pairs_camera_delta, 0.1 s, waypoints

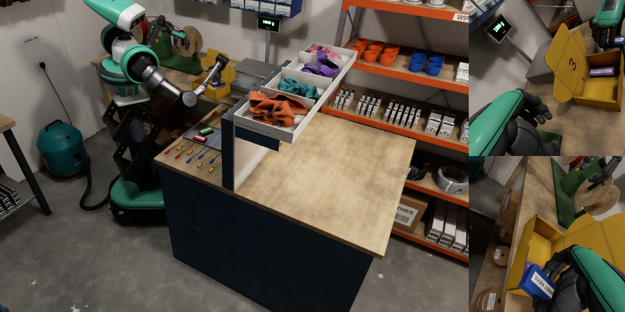R -110 -469 2163, 15 71 69, -55 -52 65, 35, tips 16 20 124, 21 71 126, 4 71 125, -13 66 121, -27 67 109. L -351 -723 2287, 6 77 64, -99 12 -5, 35, tips 15 -22 124, 21 -71 126, 4 -72 125, -12 -72 121, -27 -74 109. Base. Camera 1982, 1 -78 -63

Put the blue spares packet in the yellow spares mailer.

R: position x=-54 y=-49 z=+67 rotation rx=+0.3 ry=-8.6 rz=-6.9 grip=-15 thumb thumb_x=-1 thumb_y=+11 thumb_z=-2 index index_x=+0 index_y=-7 index_z=-1 middle middle_x=+0 middle_y=-4 middle_z=-1 ring ring_x=+0 ring_y=-1 ring_z=+0 little little_x=+0 little_y=+0 little_z=+0 | L: position x=-1 y=+0 z=+0 rotation rx=-0.1 ry=+0.0 rz=+0.0 grip=+1 thumb thumb_x=+0 thumb_y=+0 thumb_z=+0 index index_x=+1 index_y=+0 index_z=+0 middle middle_x=+0 middle_y=+1 middle_z=+0 ring ring_x=+0 ring_y=+1 ring_z=+1 little little_x=+0 little_y=+1 little_z=+0 | base forward=+0 left=+0 turn_left=+0.0
